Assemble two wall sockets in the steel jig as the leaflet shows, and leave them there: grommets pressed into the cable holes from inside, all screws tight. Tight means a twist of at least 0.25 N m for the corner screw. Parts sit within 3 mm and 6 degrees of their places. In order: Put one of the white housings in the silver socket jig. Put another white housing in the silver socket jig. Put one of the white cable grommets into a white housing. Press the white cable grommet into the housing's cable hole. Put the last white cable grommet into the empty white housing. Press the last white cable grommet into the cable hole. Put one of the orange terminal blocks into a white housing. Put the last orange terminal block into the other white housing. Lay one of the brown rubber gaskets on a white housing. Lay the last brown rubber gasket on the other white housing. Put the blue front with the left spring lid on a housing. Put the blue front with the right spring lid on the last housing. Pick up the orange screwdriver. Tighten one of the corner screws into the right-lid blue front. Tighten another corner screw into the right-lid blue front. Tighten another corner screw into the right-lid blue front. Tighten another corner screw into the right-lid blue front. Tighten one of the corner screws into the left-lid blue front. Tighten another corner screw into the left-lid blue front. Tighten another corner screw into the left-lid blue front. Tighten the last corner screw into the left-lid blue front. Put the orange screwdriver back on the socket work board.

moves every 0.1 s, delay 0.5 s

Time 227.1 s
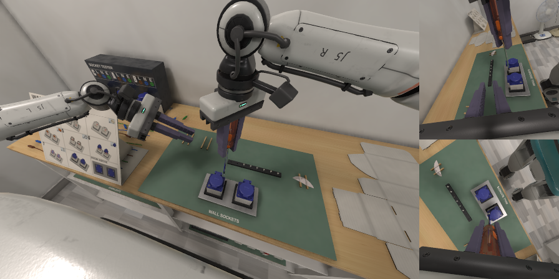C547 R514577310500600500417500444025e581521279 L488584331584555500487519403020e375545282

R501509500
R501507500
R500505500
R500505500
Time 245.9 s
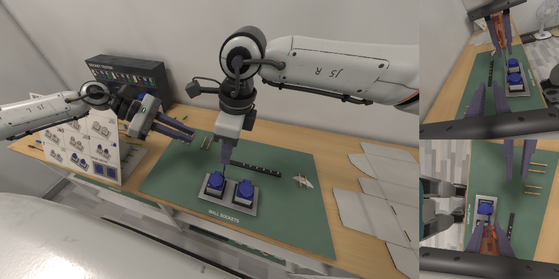C547 R514585310499600500543500590025e583520279 L488584331584555500487519403020e375545282

R500508500499562500500
R500507500499562500500
R500507500499562500500
R500507500499557500500
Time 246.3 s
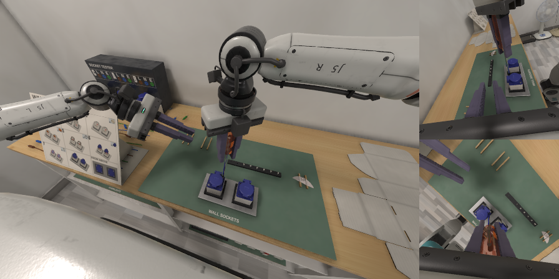C547 R514585310499600500597501523025e582516278 L488584331584555500487519403020e375545282

R500507500499537500500
hold
hold
hold
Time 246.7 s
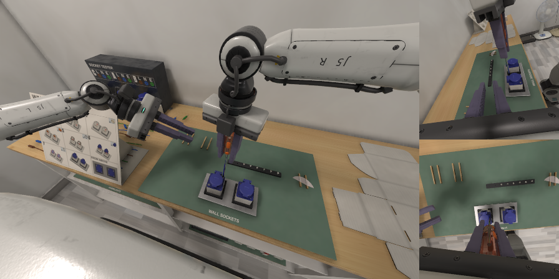C547 R514585310499600500578501437025e581511277 L488584331584555500487519403020e375545282

R500504500500502500500
R499500499500498499500
R499500500500477500500
R499500500500453500500
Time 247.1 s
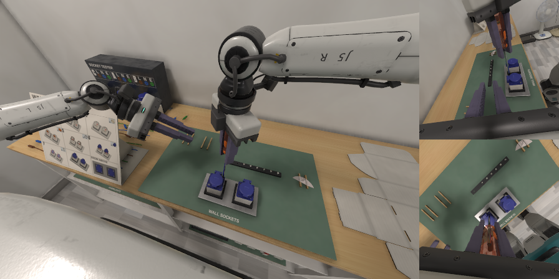C547 R514585310499600500535500406025e581508276 L488584331584555500487519403020e375545282

R500499500500443500500
R500500500500441500500
R500500500500441500500
R500500500500441500500
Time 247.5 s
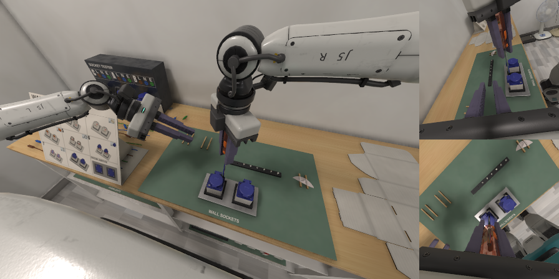C547 R514584310500600500541500409025e580508275 L488584331584555500487519403020e375545282

R500500500500440501500
R500500500500440501500e502505501
R499500500500440501500
R499500500500441500500
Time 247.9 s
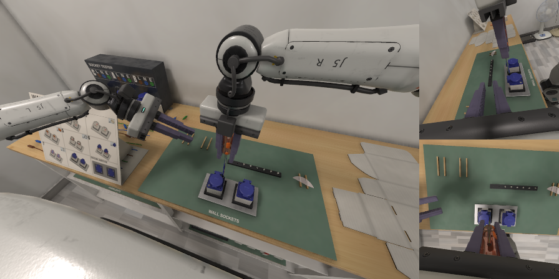C547 R514584310500600500596500471025e581513277 L488584331584555500487519403020e375545282

R500500500500441500500
R500500500500440501500
R500500499500441501500
R499500499500441500500
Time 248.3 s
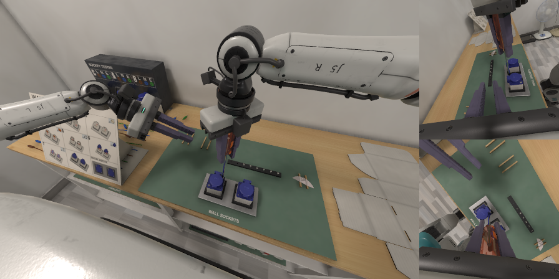C547 R514584310500600500582500557025e582517278 L488584331584555500487519403020e375545282

R499500500499440500500
R500500500499440500500
R500500500500441501500
R500500500500441501500
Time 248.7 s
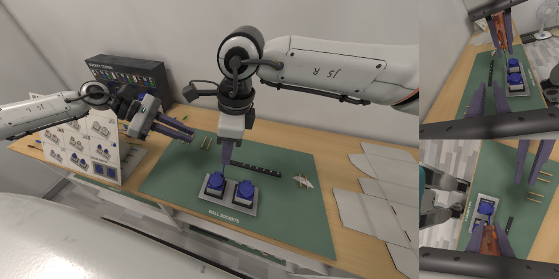C547 R514584310500600500507500600025e582520279 L488584331584555500487519403020e375545282

R500500499500440500500
R500500500500440500500
R500500500500441500500
R500501500500445500500
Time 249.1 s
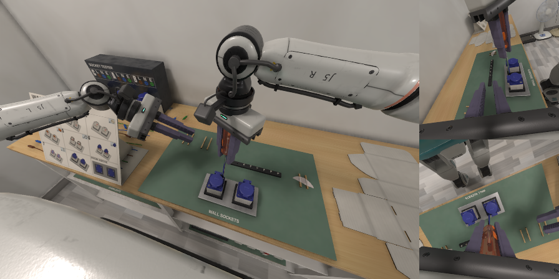C547 R514584310500600500426500567025e582523279 L488584331584555500487519403020e375545282

R500504500500465500500
R500507500500492500500
R500507500500523500500
R500507500499547500500
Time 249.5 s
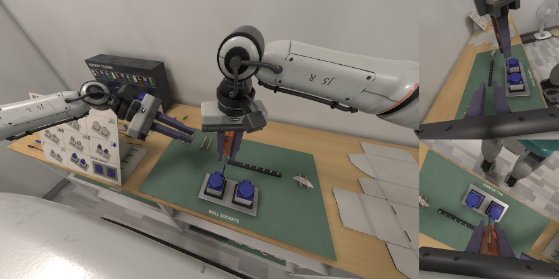C547 R514584310500600500401500484025e582526280 L488584331584555500487519403020e375545282

R500507500499559501500
R501507500499562501500e504496498
R501507500498562501500
R501507500498561501500
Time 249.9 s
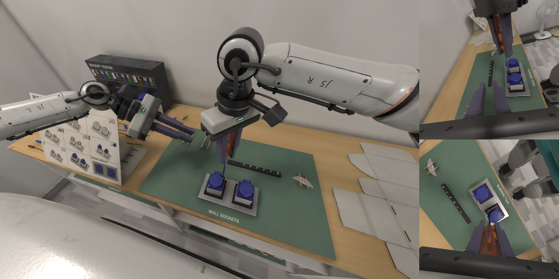C547 R514585310500600501413500451025e582528280 L488584331584555500487519403020e375545282

R500508500498561501500
R500508500498562501500
R500507500499562501500
R500508500499562501500
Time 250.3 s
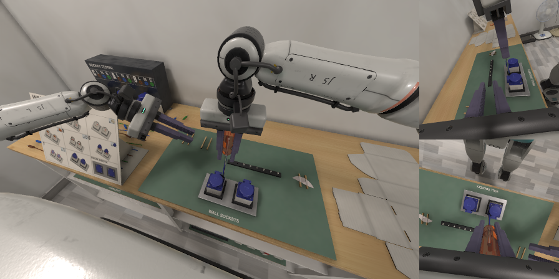C547 R514585310500600500405500533025e582526280 L488584331584555500487519403020e375545282

R500508500499562501500
R499507500499562501500
R499507500499561501500
R500508500499561501500
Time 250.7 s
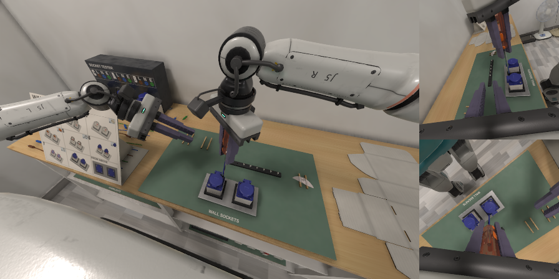C547 R514585310500600500466500594025e582523279 L488584331584555500487519403020e375545282

R500507500499562501500
R500507501499562501500
R499508501499562500500e500492498
R499508500499562500500e499491498
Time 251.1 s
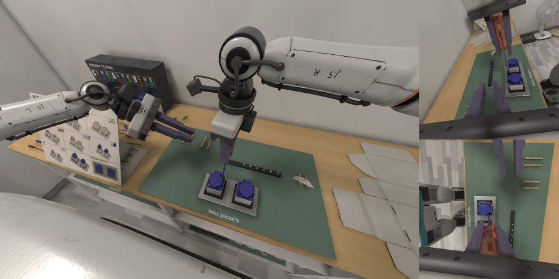C547 R514585310499600500553500585025e583521279 L488584331584555500487519403020e375545282

R500508500499562500500e500493498
R500507500499561501500e500493498
R500507500499561500500
R500508500499558500500
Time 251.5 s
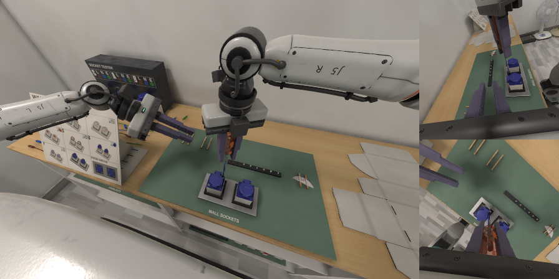C547 R514585310499600500599501511025e583518278 L488584331584555500487519403020e375545282

R501507500499537501500
R501507500499515501500
hold
hold
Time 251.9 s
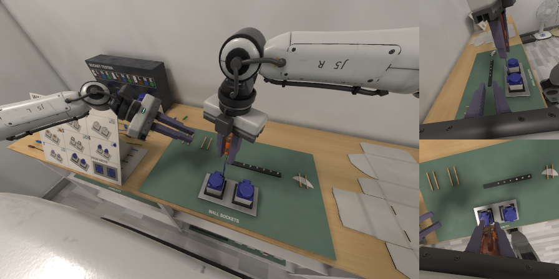C547 R514585310499600500571501430025e582513277 L488584331584555500487519403020e375545282

R499504500500501500500
R499500499500497499500
R499500500500476499500
R499500500500454500500
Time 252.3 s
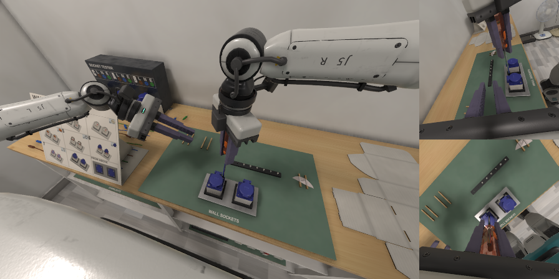C547 R514585310499600500535500406025e581510276 L488584331584555500487519403020e375545282

R500499500500443500500
R500499500500441500500
R500500500500441500500
R500500500500441501500
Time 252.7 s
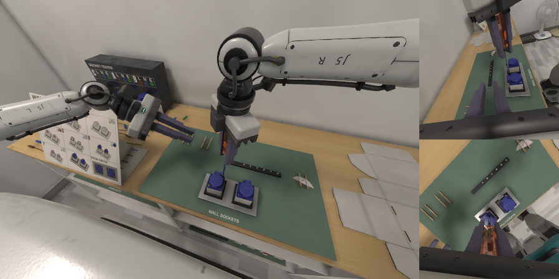C547 R514585310500600500541500409025e581510276 L488584331584555500487519403020e375545282

R500500500500440501500
R500500500500440500500
R499500500500441500500
R499500500500441501500
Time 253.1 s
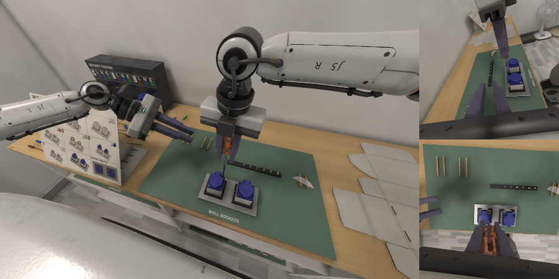C547 R514585310500600500596500471025e581514277 L488584331584555500487519403020e375545282

R500500500500440501500
R500500500500440500500
R500500499500441500500
R500500500500441500500
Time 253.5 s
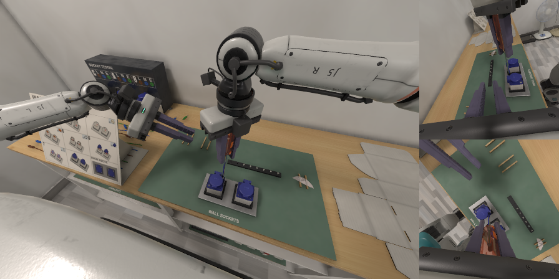C547 R514585310500600500582500557025e582519278 L488584331584555500487519403020e375545282

R500500500500441501500
R500500500499440500500
R500500499500440500500
R500500499500441500500
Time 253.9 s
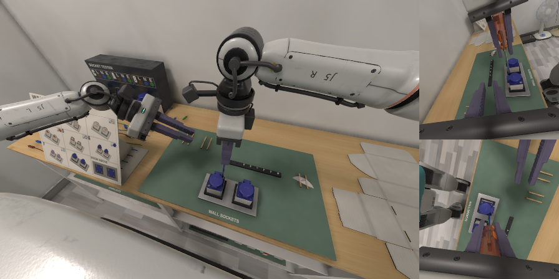C547 R513585310500600500507500600025e582522279 L488584331584555500487519403020e375545282

R500500500500441500500
R500500500500440500500
R500500500500440500500
R500501500500445500500
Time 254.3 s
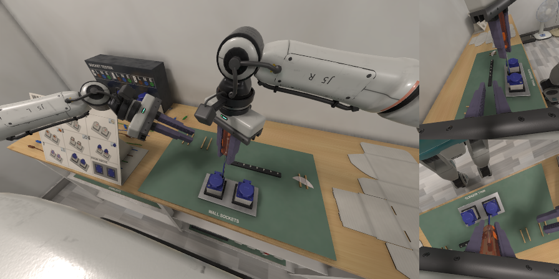C547 R514585310500600500426500567025e582525280 L488584331584555500487519403020e375545282

R500504500500466500500
R500507500500492500500
R500507500500523500500e500499500
R500507500499547500500e502498499
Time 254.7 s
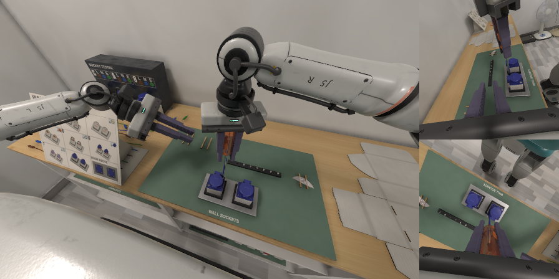C547 R514585310500600500401500484025e582527280 L488584331584555500487519403020e375545282

R501507500499558501500e502498499
R501507500499561501500
R501507500498561501500
R501507500498561500500
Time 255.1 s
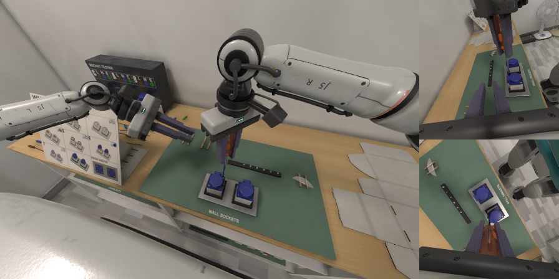C547 R514585310500600500413500451025e582529280 L488584331584555500487519403020e375545282

R500507500498561500500
R500507500499561500500
R500508500499561500500
R500508500499561500500
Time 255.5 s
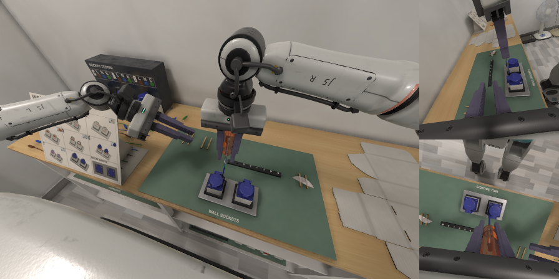C547 R514585310499600500406499533025e583526280 L488584331584555500487519403020e375545282

R499508500499562500500
R500508500498562500500
R500508500498562500500
R500507500499561500500
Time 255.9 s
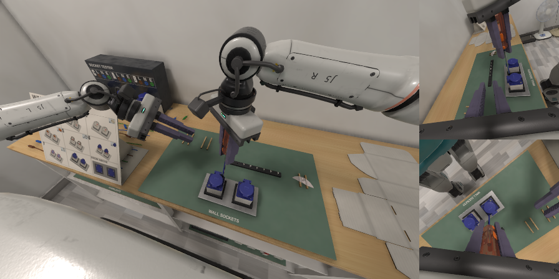C547 R514585310499600500466500594025e583524280 L488584331584555500487519403020e375545282

R500507500499561500500
R500507500499561500500
R500507500499561500500
R500507500499561499500
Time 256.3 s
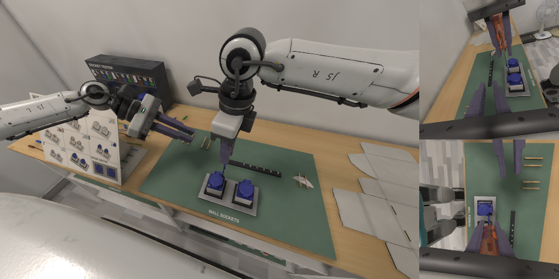C547 R514585310499600499553501585025e583522279 L488584331584555500487519403020e375545282

R500507500499561499500e499491498
R500507500499561499500e499491498
R500508500499561500500e499492498
R500508500499557500500
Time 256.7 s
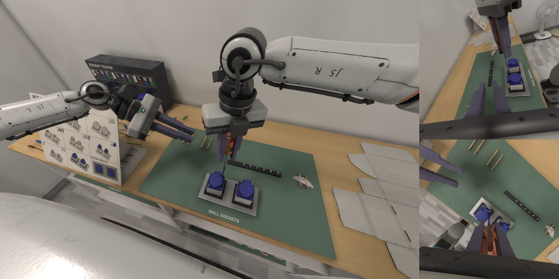C547 R514585310499600499599501511025e583519278 L488584331584555500487519403020e375545282

R500508500499537500500
hold
R500508500499504500500
hold
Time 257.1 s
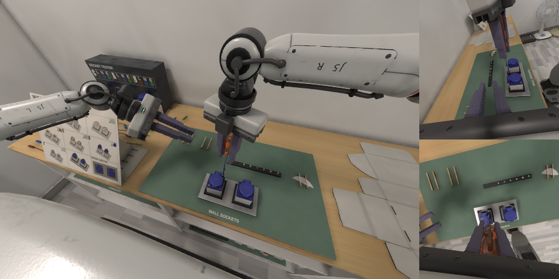C547 R514585310499600500571501429025e582515278 L488584331584555500487519403020e375545282

R500507500
R499504500500501499500
R498500500500497499500
R499500500500476499500
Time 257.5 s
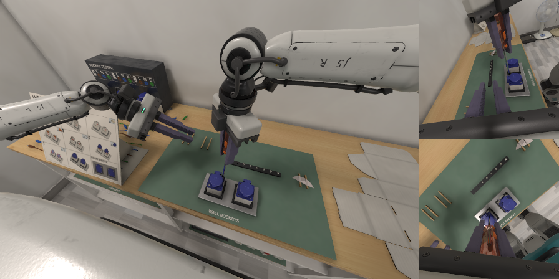C547 R514585310499600500535500406025e582512277 L488584331584555500487519403020e375545282

R500500499500454500500
R500500500500443500500
R500499500501441500500
R500500500500441500500
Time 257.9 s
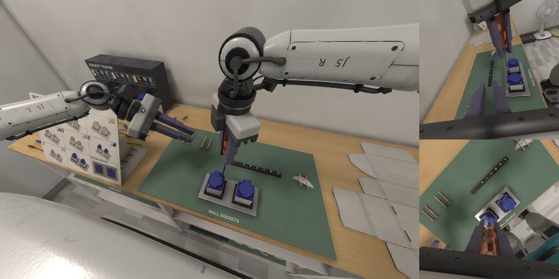C547 R514585310499600500535500407025e581512277 L488584331584555500487519403020e375545282

R500500500500441500500
R500500500500440500500
R500500500500440500500
R500500500500441501500
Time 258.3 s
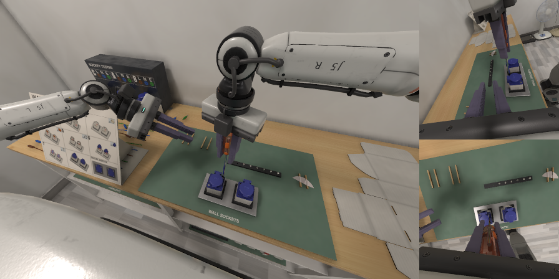C547 R514585310500600500587500450025e581515277 L488584331584555500487519403020e375545282

R500500500500441501500
R500500500500441500500
R500500500500440500500
R500500500500440500500
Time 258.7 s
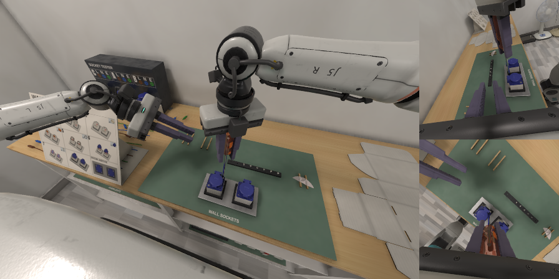C547 R514585310500600500593500537025e582519278 L488584331584555500487519403020e375545282

R500500500500441500500
R500500500500441500500
R499500500500440500500
R500500500500440500500
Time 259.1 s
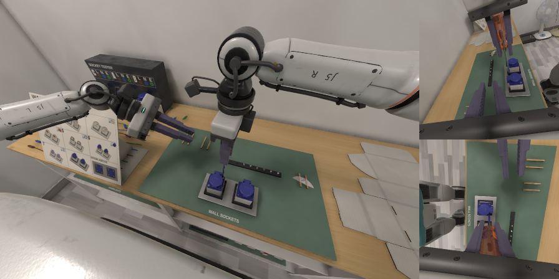C547 R514585310500600500529500596025e582522279 L488584331584555500487519403020e375545282

R500500500500441500500
R500500500500441500500
R500500500500440500500
R500500500500440500500
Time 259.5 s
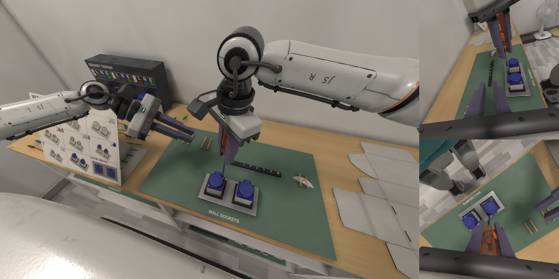C547 R514585310500600500443500582025e582525280 L488584331584555500487519403020e375545282

R500500500500445500500
R500503500500466500500
R500507500500492500500
R500507500500523500500
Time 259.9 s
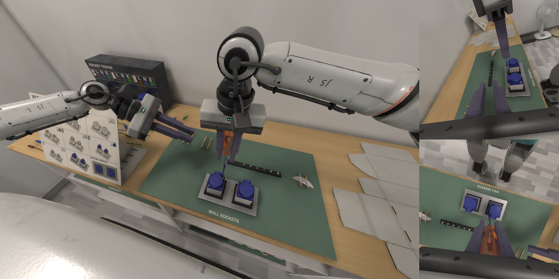C547 R514585310500600500400500507025e582527280 L488584331584555500487519403020e375545282

R500507500500547500500
R501507500499558500500e502497499
R501507501499561501500
R501507501499562501500
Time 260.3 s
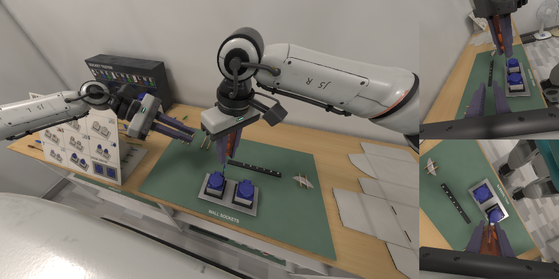C547 R514585310500600500416500446025e582529280 L488584331584555500487519403020e375545282

R501507500499562501500
R501507500499562501500
R500507500499562500500
R500507500499562500500
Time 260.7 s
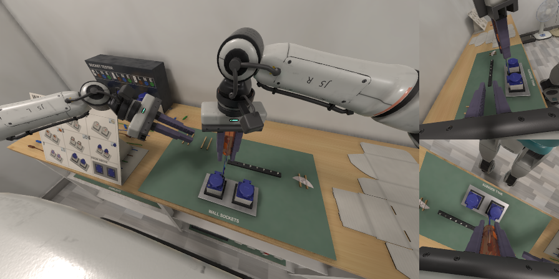C547 R514585310500600500401500510025e582528280 L488584331584555500487519403020e375545282

R500507500499561501500
R501507500499561501500
R500507500499562501500
R500507500499562500500
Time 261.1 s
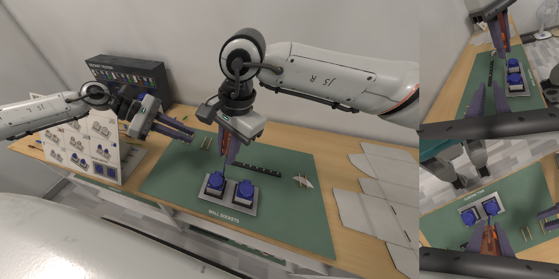C547 R514585310499600500446500584025e583526280 L488584331584555500487519403020e375545282

R500507500499562500500
R500507500499562500500
R500507500499561500500e502494498
R500507501499561500500e501493498
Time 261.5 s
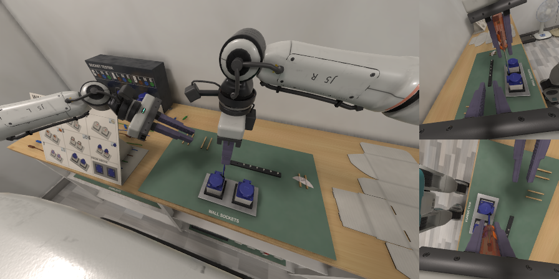C547 R514585310499600500532500595025e583524279 L488584331584555500487519403020e375545282

R500507500499562500500e501494498
R500507500499562500500
R500507500499562500500
R500507500499562500500
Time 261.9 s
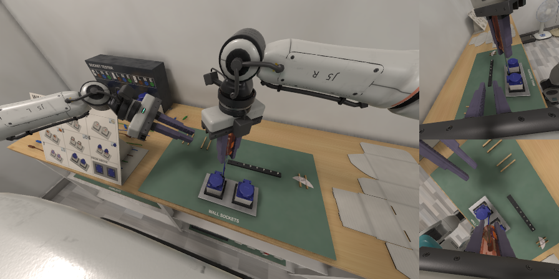C547 R514585310499600500594501533025e583522279 L488584331584555500487519403020e375545282

R500507500499557500500
R500507500499536500500
R500507500500515500500
hold
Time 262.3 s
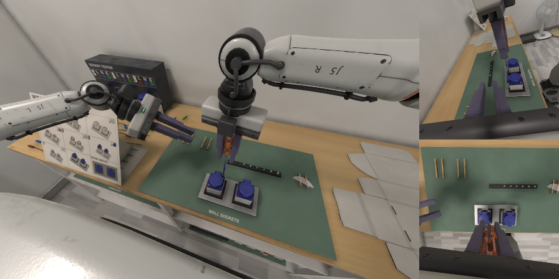C547 R514585310499600500585500447025e582518278 L488584331584555500487519403020e375545282

hold
R500504500
R499500500500497500500
R499500500500476500500
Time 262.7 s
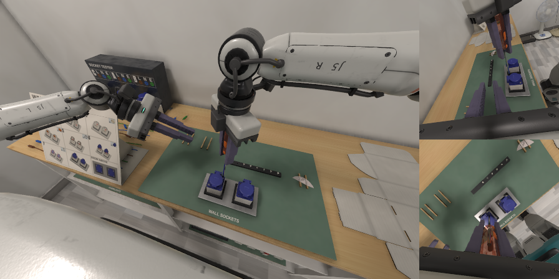C547 R514585310500600500536500407025e582514277 L488584331584555500487519403020e375545282

R499500500500454500500
R500500500500443500500
R500499500500441500500
R501500500500441501500
R501500500500441501500
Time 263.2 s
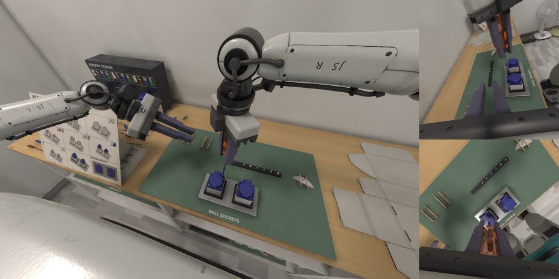C547 R514585310500600500537500407025e581514277 L488584331584555500487519403020e375545282

R500500500500440500500
R500500500501440500500
R500500500501441500500
R500500500500441500500
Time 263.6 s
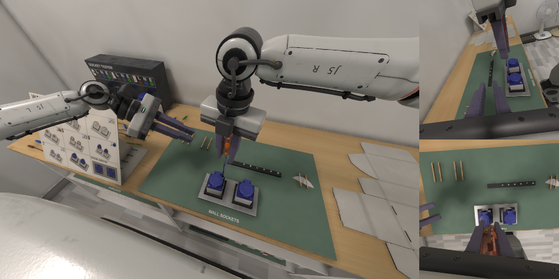C547 R513585310500600500592500460025e582518278 L488584331584555500487519403020e375545282

R500500500500440500500
R500500500500440500500
R500500500500441500500
R500500500500441500500
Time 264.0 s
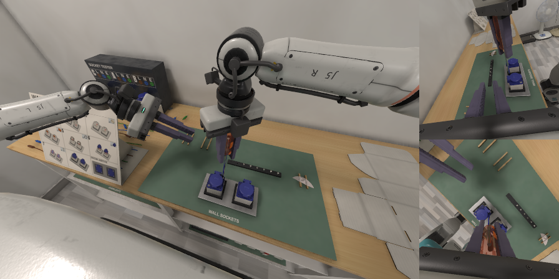C547 R514585310500600500588500547025e582521279 L488584331584555500487519403020e375545282

R500500500500440500500
R500500501500440500500
R500500500500441500500
R500500500500441500500
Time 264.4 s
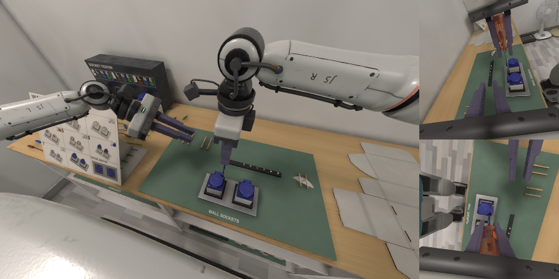C547 R514585310500600500518500598025e582524279 L488584331584555500487519403020e375545282

R500500500500440499500
R500500500500440500500
R499500500500441500500
R500500500500445500500
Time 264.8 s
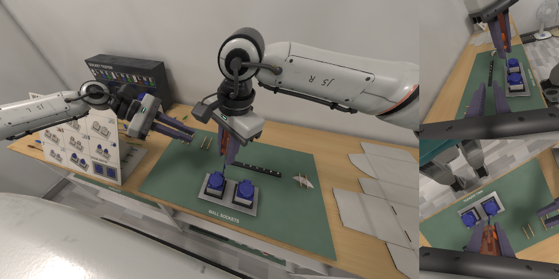C547 R514585310500600500434500575025e582527280 L488584331584555500487519403020e375545282

R500503500500465500500
R500507500500491500500
R500507500500523500500
R500507500500548500500
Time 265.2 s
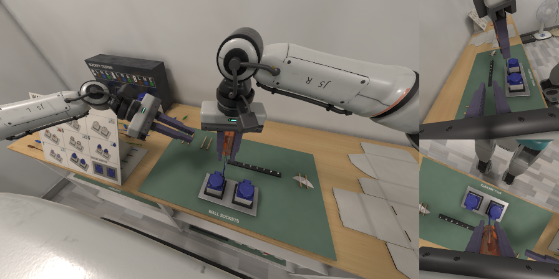C547 R514585310500600500400500495025e582529280 L488584331584555500487519403020e375545282

R501508501499559500500
R502508501499561501500
R502508501499562501500e505497498
R501508501499562500500e502496499
